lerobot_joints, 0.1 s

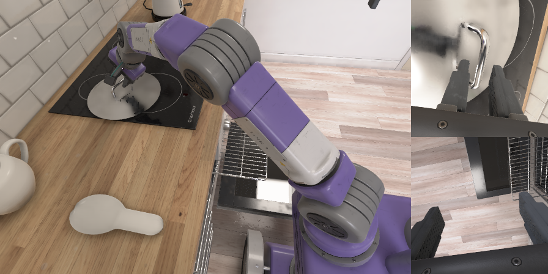R joints -45 43 -9 36 -11 113 35, 426 58 1211, 0 0 -100, 0 100 0, 94. L joints 61 27 10 68 -35 35 -60, 359 763 987, 25 56 -79, 28 74 61, 27. Torso joints 150. Camera -166 368 1426, 60 15 -79, 18 -98 -4
{"right_j1.pos": -44.9, "right_j2.pos": 43.5, "right_j3.pos": -8.5, "right_j4.pos": 35.6, "right_j5.pos": -10.7, "right_j6.pos": 113.4, "right_j7.pos": 34.8, "right_grip.pos": 100, "left_j1.pos": 61.5, "left_j2.pos": 26.9, "left_j3.pos": 10.3, "left_j4.pos": 67.6, "left_j5.pos": -35.4, "left_j6.pos": 34.8, "left_j7.pos": -59.6, "left_grip.pos": 29, "t1.pos": 149.9}

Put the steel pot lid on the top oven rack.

{"right_j1.pos": -44.9, "right_j2.pos": 43.5, "right_j3.pos": -8.5, "right_j4.pos": 35.5, "right_j5.pos": -10.7, "right_j6.pos": 113.5, "right_j7.pos": 34.8, "right_grip.pos": 100, "left_j1.pos": 61.6, "left_j2.pos": 30.0, "left_j3.pos": 10.2, "left_j4.pos": 64.3, "left_j5.pos": -35.3, "left_j6.pos": 34.6, "left_j7.pos": -60.2, "left_grip.pos": 29, "t1.pos": 149.9}
